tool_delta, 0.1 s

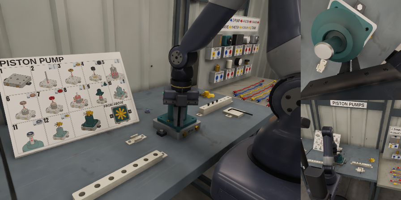R 99 297 592, 0 100 0, 100 0 -3, 9. Base. Camera 352, 0 34 94, 100 -1 0

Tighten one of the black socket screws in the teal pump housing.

R500498499500500551492 B500500500
